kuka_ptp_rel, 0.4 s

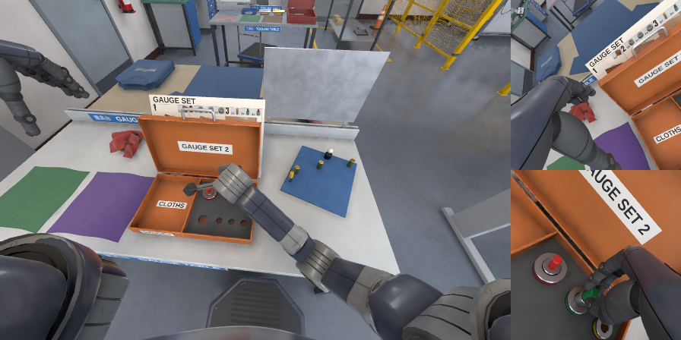R joints -30 32 -27 93 -9 -89 37, 431 134 75, 3 3 -100, 95 32 4, 6, tips 14 34 124, 24 55 126, 5 55 125, -10 43 56, -22 42 51. L joints 89 99 -38 98 99 -104 15, 368 400 413, 0 0 -100, -100 0 0, 96, tips 15 12 123, 21 -106 124, 4 -106 125, -13 -107 122, -28 -104 102. Torso joints 551. Base. Head 5 52. Camera 107 9 605, 61 5 -79, 9 -100 0

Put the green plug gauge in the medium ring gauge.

R: PTP_REL {A1 0.11, A2 -0.68, A3 -0.12, A4 -0.31, A5 -0.26, A6 0.93, A7 0.16}
R: GRIP(0.0)
